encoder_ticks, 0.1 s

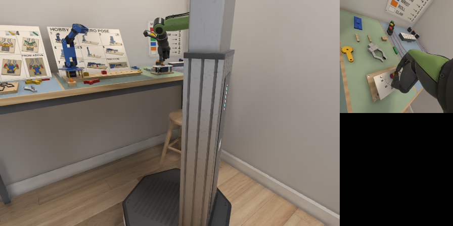R joints -29 41 117 -88 101, 270 -420 867, 0 3 -100, 15 -99 -3, 3, tips 18 33 106, 18 59 108, 7 43 65, -10 42 57. Torso joints 825. Base. Camera -233 625 990, 37 -85 -37, -92 -40 0
1717,2509,3374,1044,3202,3,18,33,106,18,59,108,7,43,65,-10,42,57,825,0,0,2048

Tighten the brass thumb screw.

1833,2437,3312,835,3384,0,18,39,103,19,54,106,7,44,63,-10,43,56,824,0,0,2048
